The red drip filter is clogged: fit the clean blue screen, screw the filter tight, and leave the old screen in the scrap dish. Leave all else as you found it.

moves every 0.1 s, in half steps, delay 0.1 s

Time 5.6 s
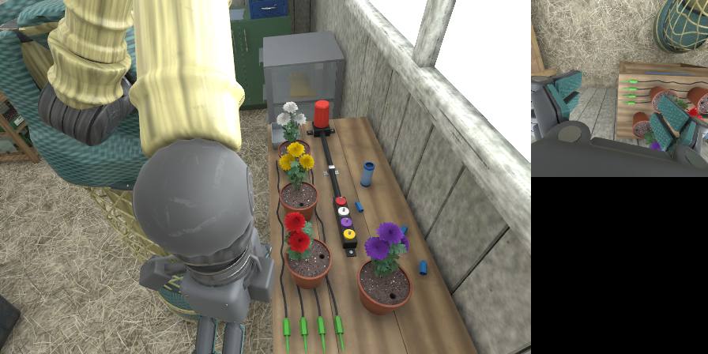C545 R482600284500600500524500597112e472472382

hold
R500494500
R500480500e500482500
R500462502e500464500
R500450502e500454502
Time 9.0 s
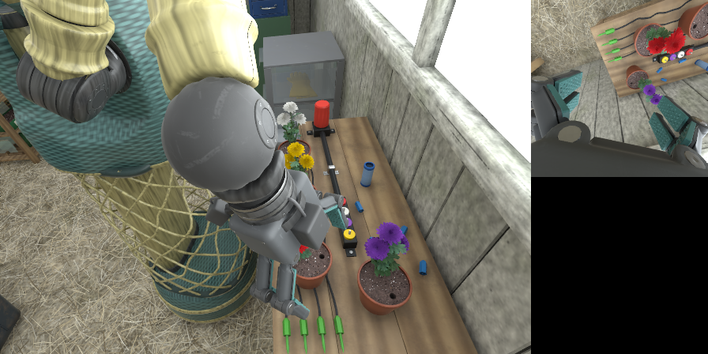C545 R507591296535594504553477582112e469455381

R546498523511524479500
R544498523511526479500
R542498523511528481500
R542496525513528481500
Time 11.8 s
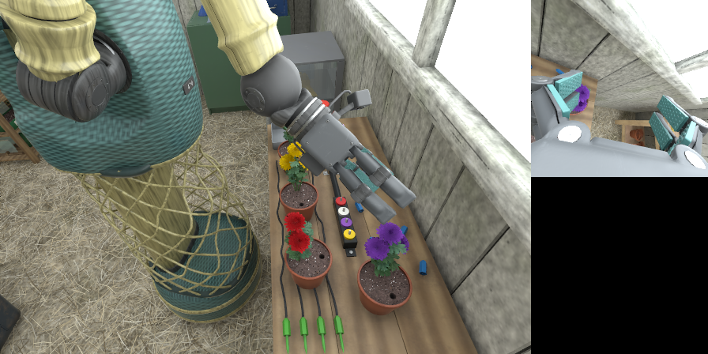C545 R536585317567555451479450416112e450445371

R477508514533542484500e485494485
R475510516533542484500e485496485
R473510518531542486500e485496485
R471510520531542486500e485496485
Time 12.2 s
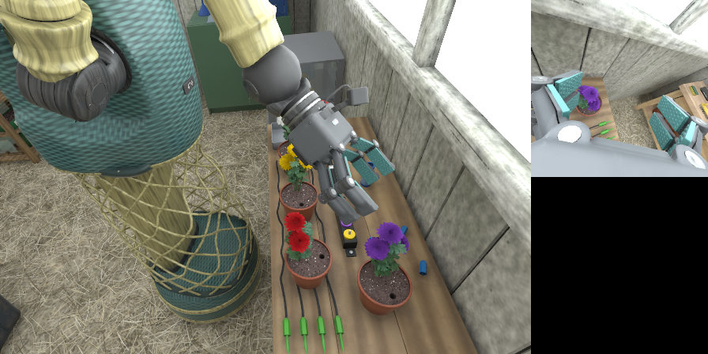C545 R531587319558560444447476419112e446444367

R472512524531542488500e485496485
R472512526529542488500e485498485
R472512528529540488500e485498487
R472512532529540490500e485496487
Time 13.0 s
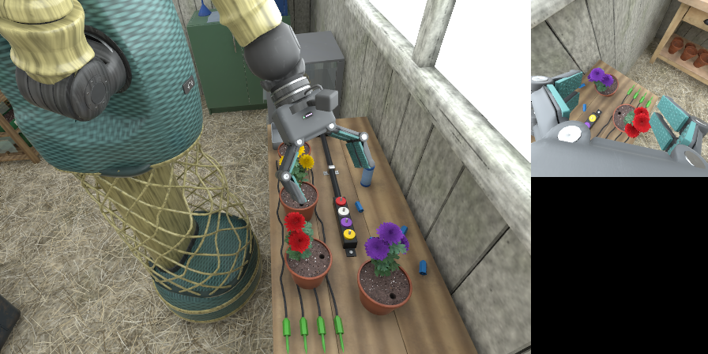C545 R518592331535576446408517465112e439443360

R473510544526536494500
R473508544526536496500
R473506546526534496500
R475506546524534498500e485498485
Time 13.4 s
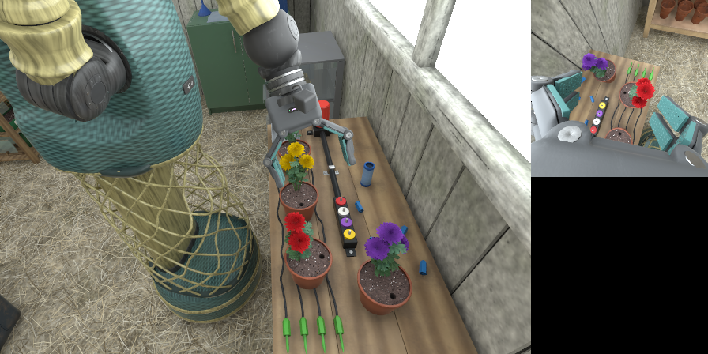C545 R512594341525585453404526496112e436442358

R475504546522532498500e489498491
R477502550522530498500e487498485
R477502548522530500500e487500483
R477502546522528500500e487502483
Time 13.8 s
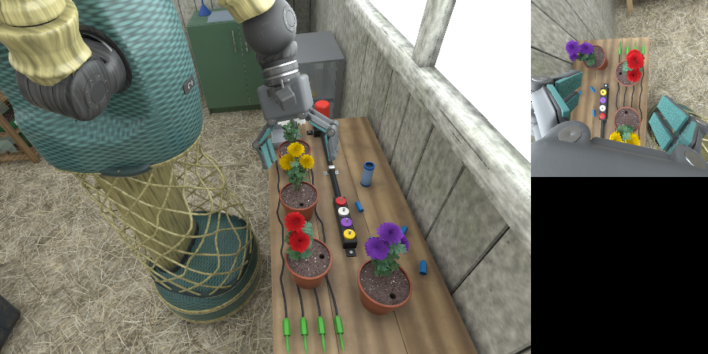C545 R507594351517591463407527524112e433442355

R481500545520526501500e487502481
R481498545518526501500e489502483
R483496543518524503500e489502485
R483496541518522503500
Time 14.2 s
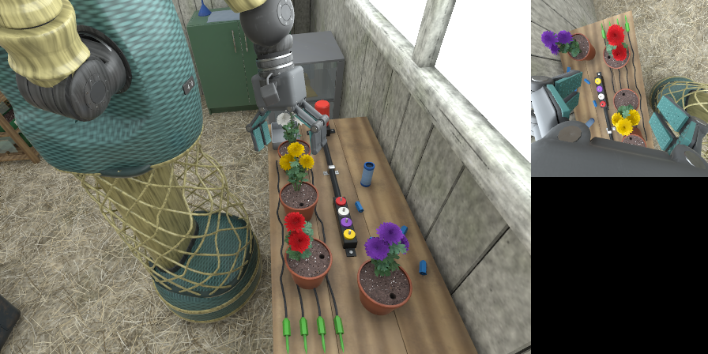C545 R502594362509596475416521549112e430441353

R485496539516522501500
R487496537514520501500e491500489
R486494535514518503500e493500490
R488494535514516503500e493500488
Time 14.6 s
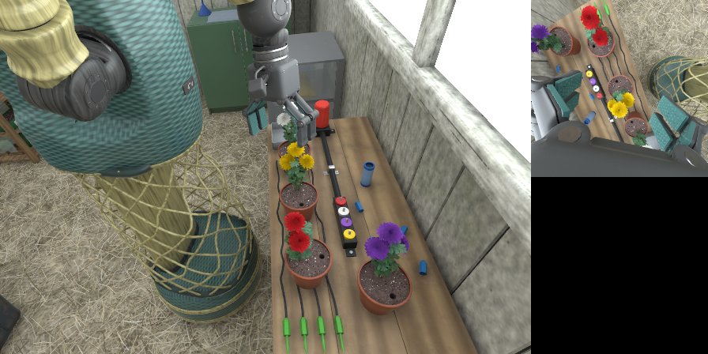C545 R499594370506599484423514563112e428442351

R490494531512516503500e493502488
R490496527510514503500e495502490
R492494525510512503500e495502490
R494494524508510501500e495502490
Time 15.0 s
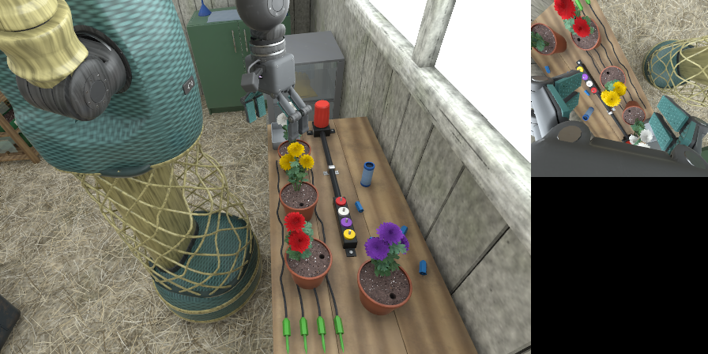C545 R497592376502600492431507572112e427441350

R493496521506508502500e495502492
R493496517506508502500e498502494
R497496512506508502500e498500494
R497498510
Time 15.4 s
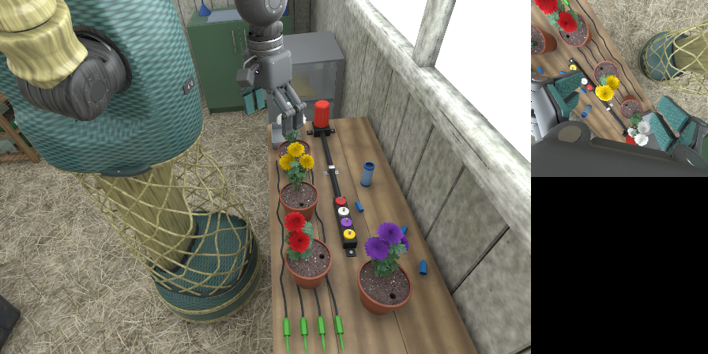C545 R495591381500600498437502578112e426441348

R499498508502502502500
R498498504502502500500
hold
hold
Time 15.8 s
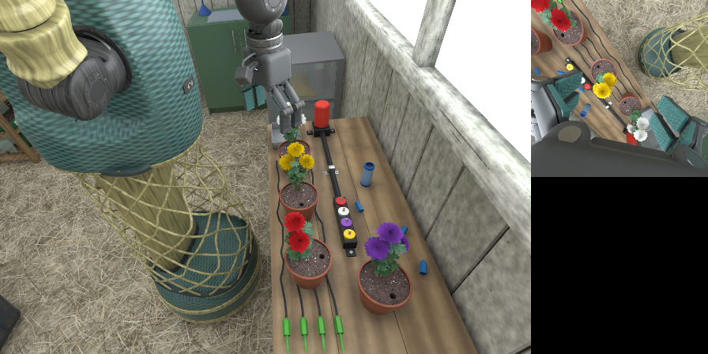C545 R495591382500600500439500579112e425441348

hold
R502500504500498500460
R509504521500494500460
R519510543500490500460
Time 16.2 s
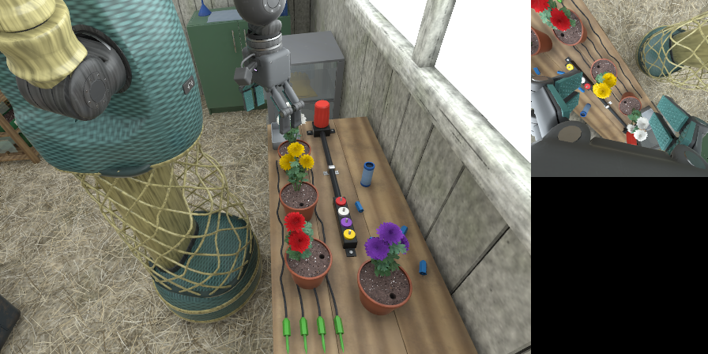C545 R495591383500600500438500578101e427442349

R533518572500484502500
R543524595500478502500
R549528607500476500500
R550530611502476500500
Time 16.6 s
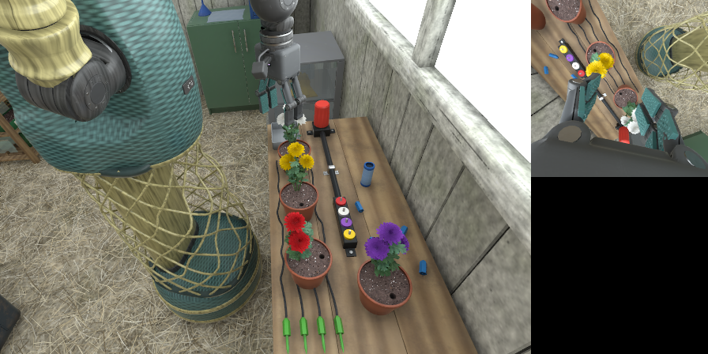C545 R502595397499600500430500571069e438443356

R548530613502474500500
R550528613502474498500
R550528613502474498500
R550528613502474500500
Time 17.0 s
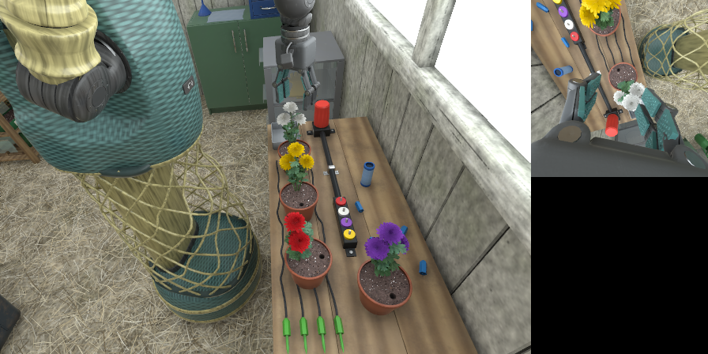C545 R514602423500600499416500555069e461451375

R550530613502474500500
R552530611502474500500
R550530613502474498500
R550532609502474498500
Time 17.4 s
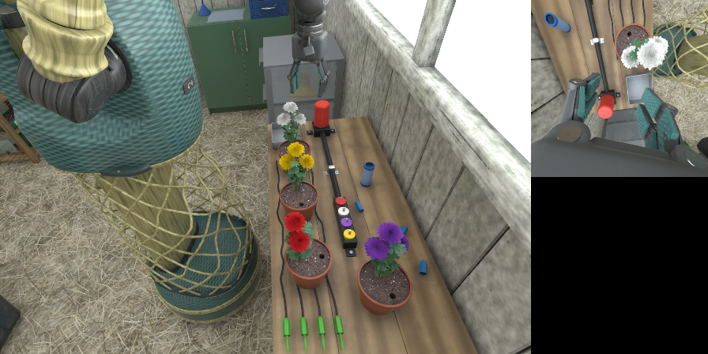C545 R523607444499600499408499539069e473459385

R543546597502472500500
R538562580502472500500
R526568552502476498500
R514564527502482498500
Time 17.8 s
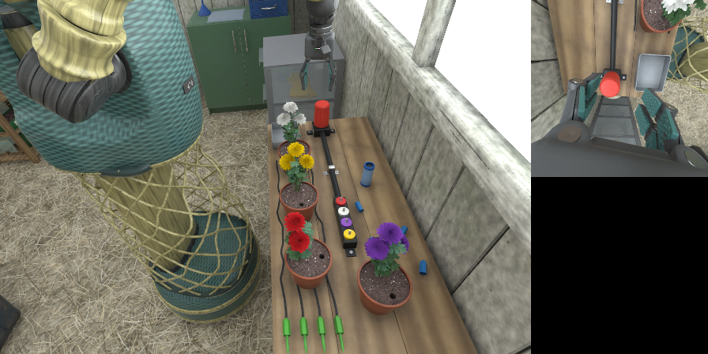C545 R533617465499600499402499520069e487472398

R505548510502488498500
R500532502502492498500
R500516500
hold
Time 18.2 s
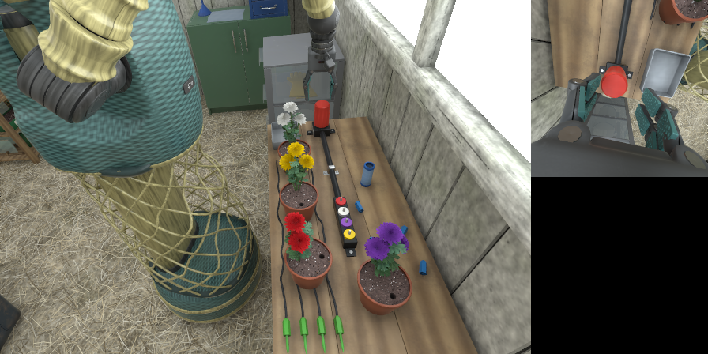C545 R534629469499600500400499509069e494480403

hold
hold
R504516498500502500500
R506534498500504500500
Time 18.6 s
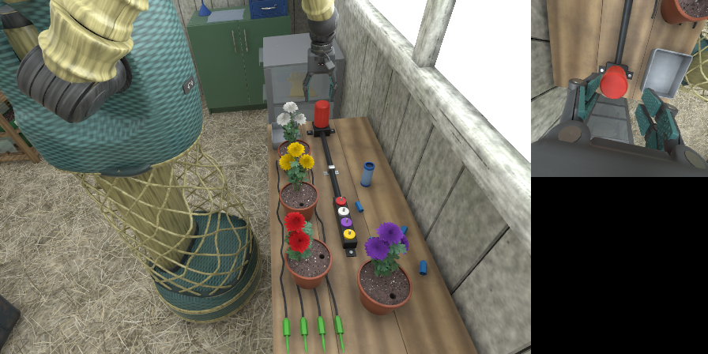C545 R534629469500600500400500509069e494480404

R508548497500506500500e528536502
R508554495500508500500e532542500
R508552493500508500500e526538506
R506542498500506498500e522532502
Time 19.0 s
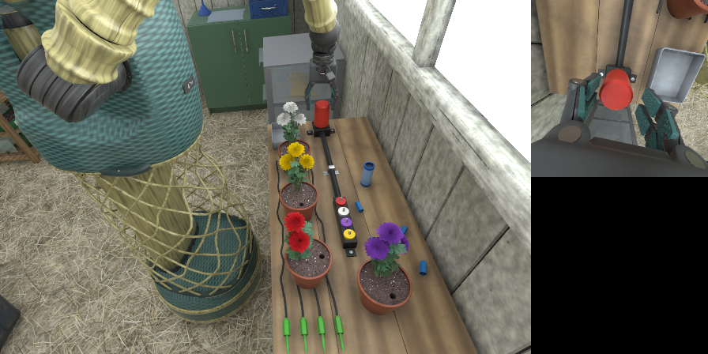C545 R536640468499600500401499515069e500488405

R504528500500504498500e518526495
R502520500e514520493
R502510498500502500500
hold
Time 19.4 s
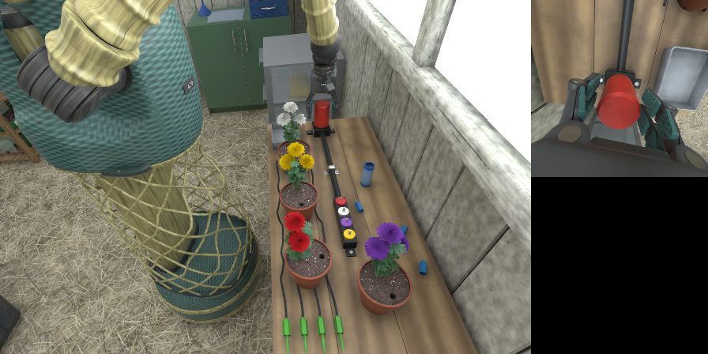C545 R537646468500600500401500517069e503492404

hold
hold
R500498500500500500460
R500500500500500500460
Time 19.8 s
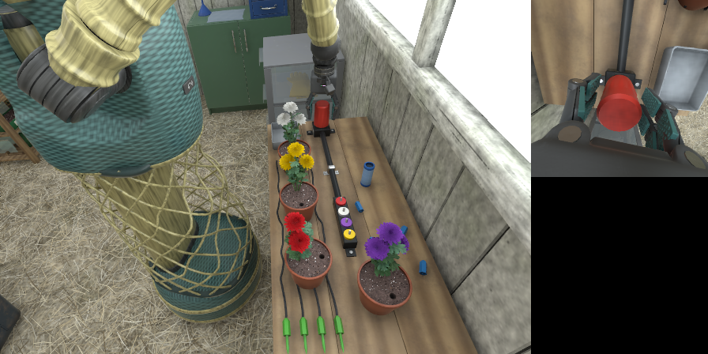C545 R537646468500600500402500518069e503493404

R500500500500500500460
R500500500500500500460
R500500500500500500490
R500500500500500500490
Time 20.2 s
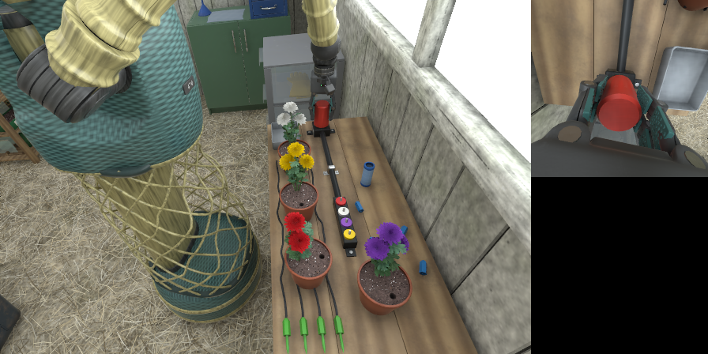C545 R537646468500600500402500517050e503493404

R500500500500492500490
R500500500500454500500
R500498500500412500500
R500498500502390500500
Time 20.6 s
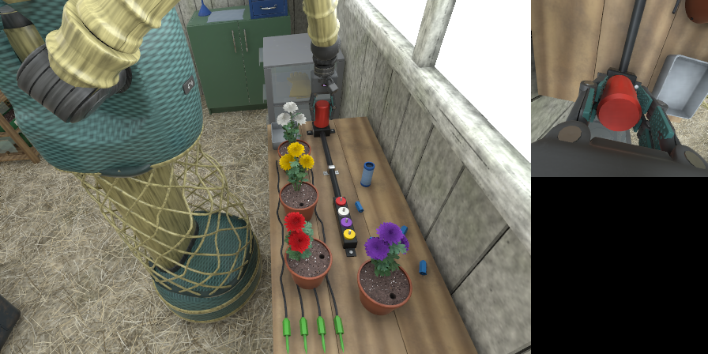C545 R537646468500600499401500485050e506496398

R500498500502386500500
R500498500502388500500e528546438
R500498500502390500500
R500498500502390500500
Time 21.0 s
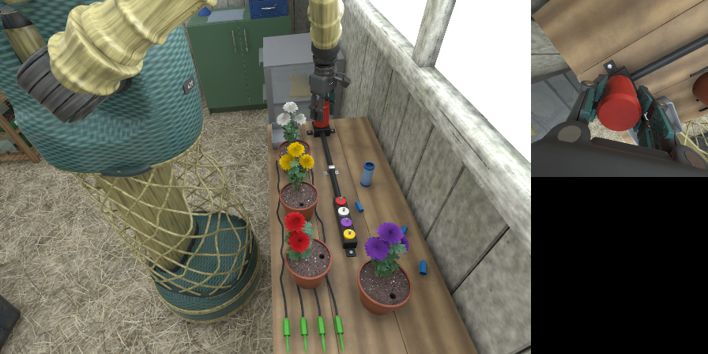C545 R537646468500600499445499416050e512506385

R498498500502390500500
R498498498502392500500
R498496498502394500500e511536461
R498496498502394500500
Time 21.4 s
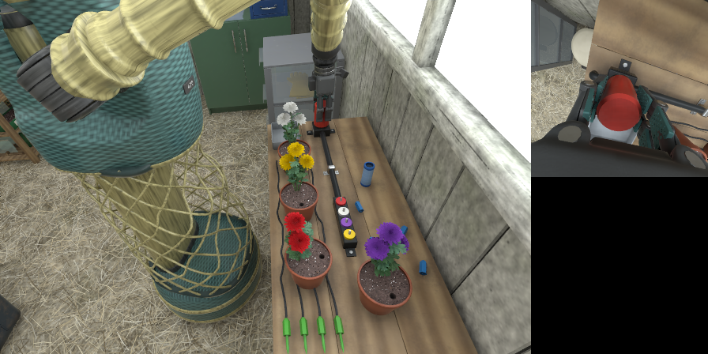C545 R537646468500600499523499403050e516515376

R498496498502394500500
R500496496502394500500
R500496496500394502500
R500496496500396502500
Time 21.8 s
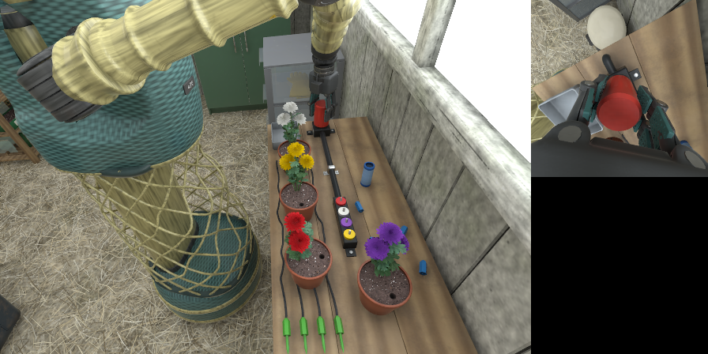C545 R537646468501600500580500441050e517521371

R500496496500396500500
R500496496500394500500
R502496496500394500500e503518486
R502496496498394500500
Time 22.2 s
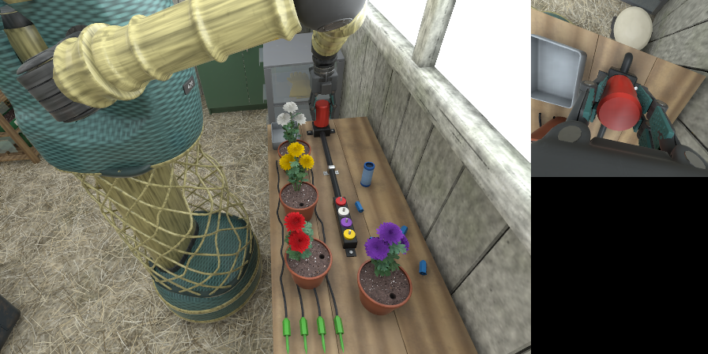C545 R537646468500600500599500515049e519528366

R502496496498396498500
R502496496500396498500
R502496496500394498500
R502496496500394498500
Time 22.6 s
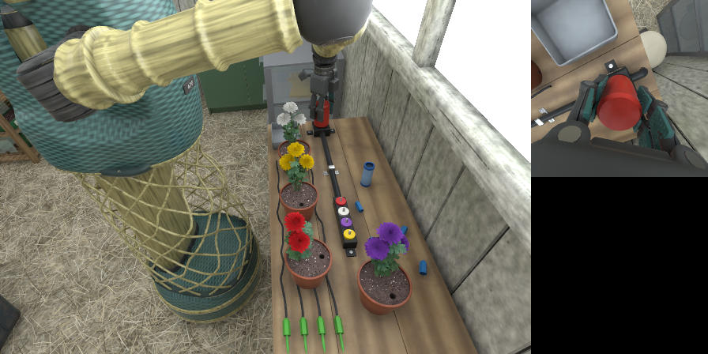C545 R537646468499600500550500587049e520534363

R504496496500398498500
R504496496500400498500
R504496496500400498500
R504496496500398498500
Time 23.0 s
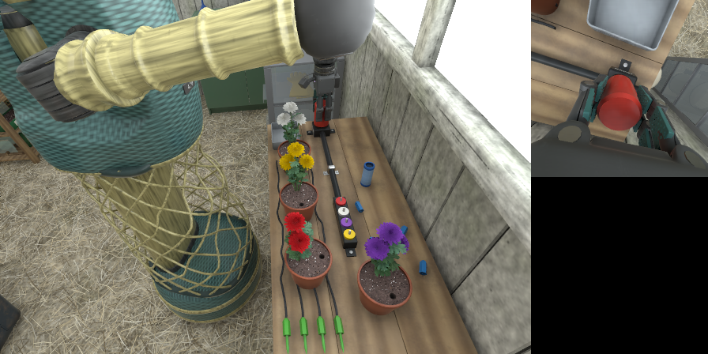C545 R537646468499600500486500599049e520537361

R504496496502398498500
R504496496502400498500
R504496496502400498500
R504496498500400498500
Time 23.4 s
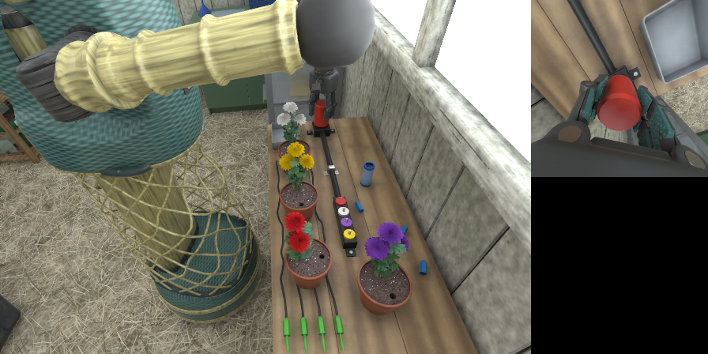C545 R537646468500600500416500554049e521541359

R502496498500422500500
R502496498500462500500
hold
hold
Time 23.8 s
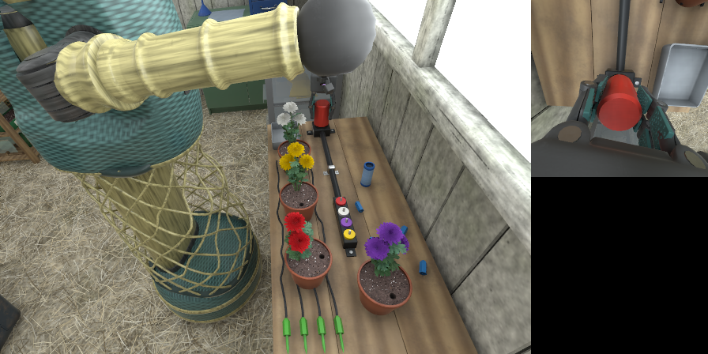C545 R537646468500600500402500521049e521542358

R500500500500500500500
hold
hold
hold
R500500500500500500500
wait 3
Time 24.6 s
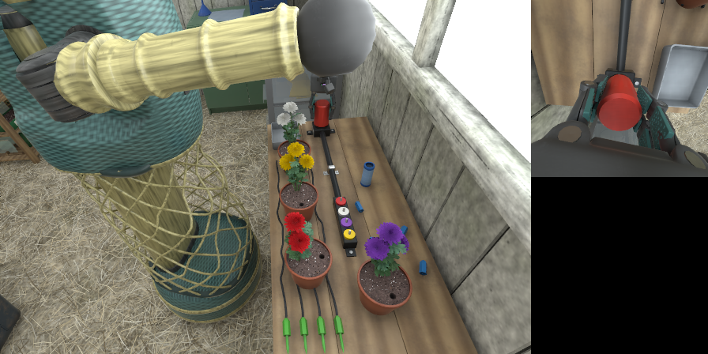C545 R537646468500600500402500520049e521542358

R500500500500502500517
hold
hold
R498500502500500500500
hold
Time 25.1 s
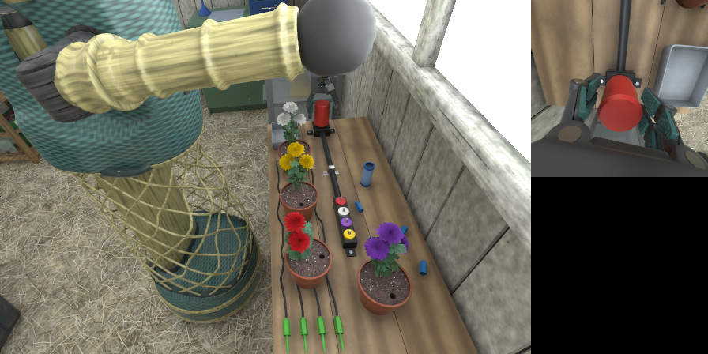C545 R537646468500600500402500521066e521542358

R500498500500524500500
R502496498500558500500
R502496498500580500500
R500498500500592500500
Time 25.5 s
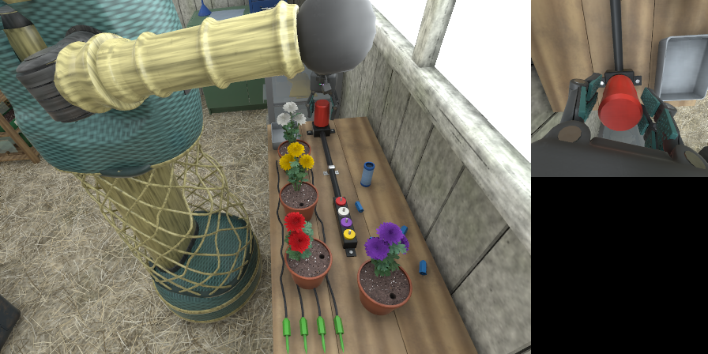C545 R537646468500600500408500540066e521541359

R498500500500600500500
R500500500500604502500
R500500500500604502500
R500500500500604500500
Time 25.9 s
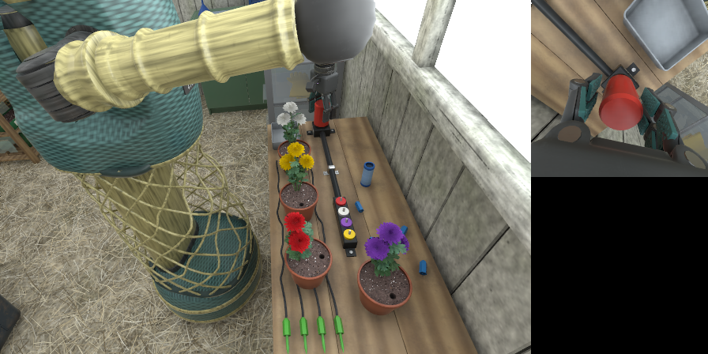C545 R537645468500600500467500594066e520537360

R500500500500604500500
R500500500500604502500
R500500500500604502500
R500500500500604500500
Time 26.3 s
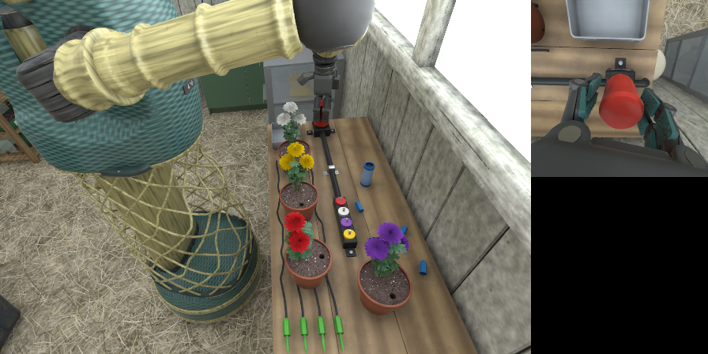C545 R537646468500600500534500594066e520534362

R498498502500604500500
R498498502500604502500
R500500500500604502500
R500500500500604500500
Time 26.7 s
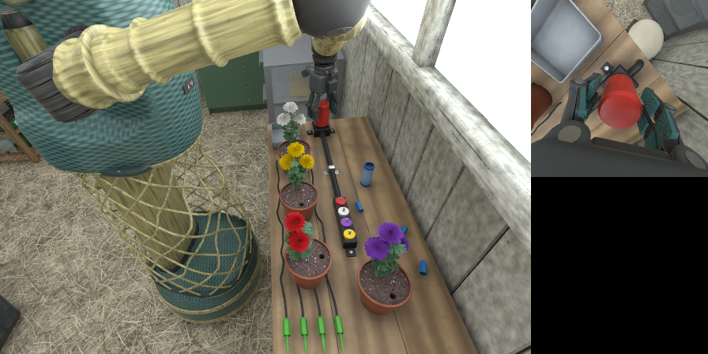C545 R537645468500600500594500533066e519529365

R500500500500604500500
R498500500500604500500
R498500500500604502500
R500498500500604502500
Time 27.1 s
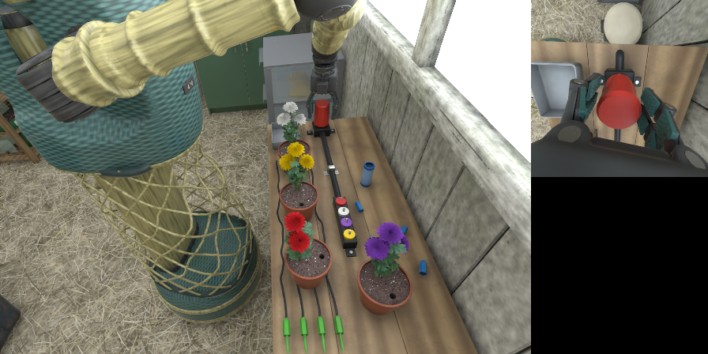C545 R537646468500600500590500457066e518523369

R500500500500604500500
R500500500500604500500
R500500502500594502500
R500498502500556500500
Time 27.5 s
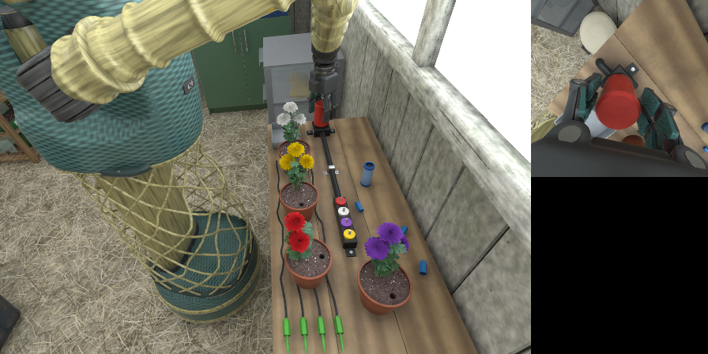C545 R537646468500600500543500410066e516518373

R500500500498518500500
R498500500500502500500
R500500500
hold
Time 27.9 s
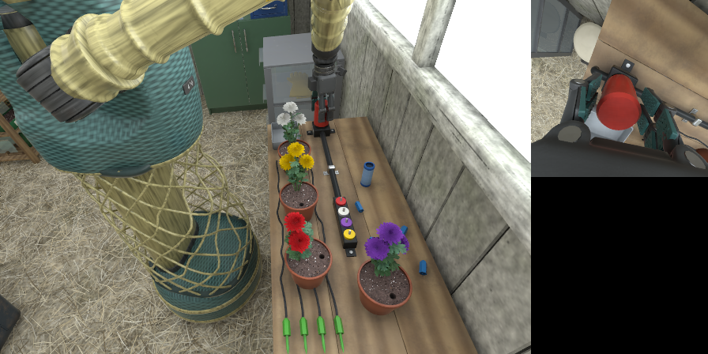C545 R537646468500600500519500402066e516515375

R500500500500500500460
R500500500500500500460
R500500500500500500460
R500500498498500500460
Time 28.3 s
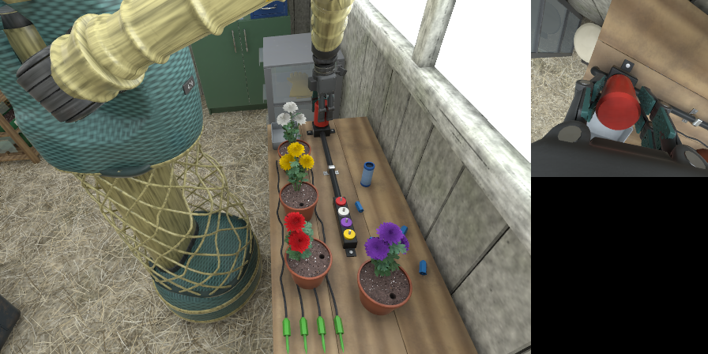C545 R537646468500600500519500402050e516516374

R500500498498490500490
R500500498500452500490
R500500498500414500490
R500500498500398498500
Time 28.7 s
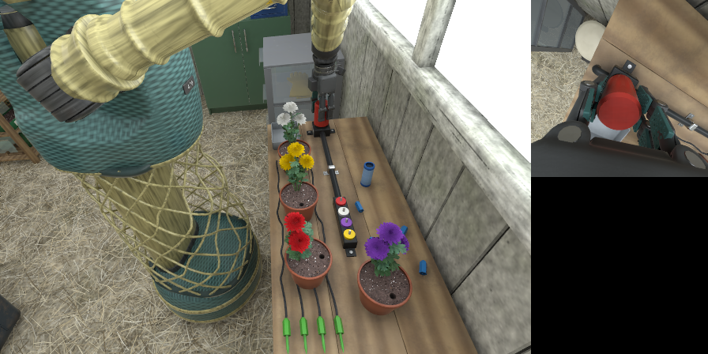C545 R537646468500600500533500406049e516517373

R500500498500396498500
R500500498500396498500
R500500498500394498500
R500500498500394498500
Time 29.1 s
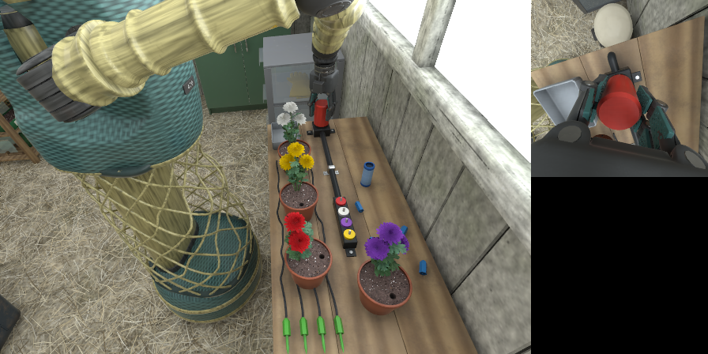C545 R537645468499600500593501464049e519526367

R500500498500394498500
R500500498500394498500
R500500498500396498500
R500500498502396498500
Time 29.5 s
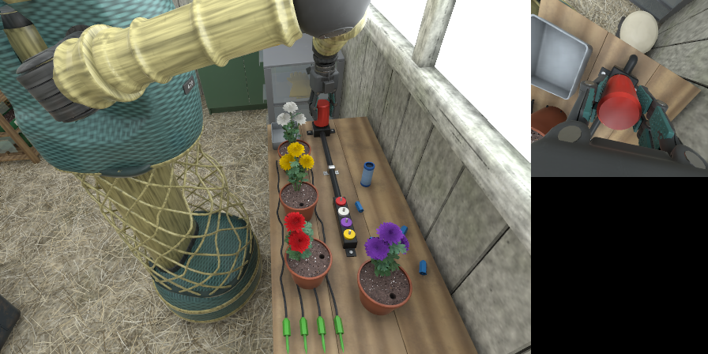C545 R537645468499600500595501532049e519531364

R500500498502394498500
R500500498502394496500
R500500498502396496500
R500500498502396498500
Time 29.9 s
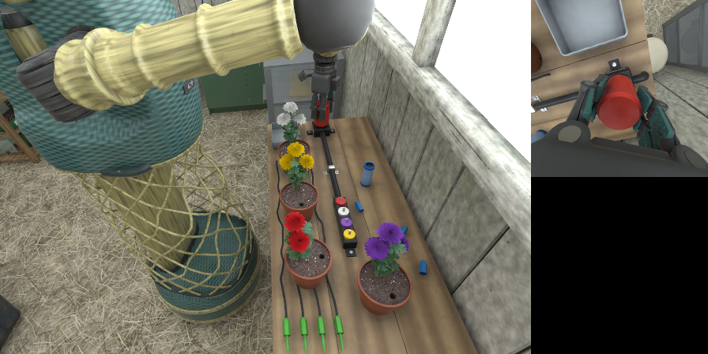C545 R537645468500600499536501593049e520536362

R500500498502396500500
R500500498502396500500
R500500498502394500500
R500500498502396500500
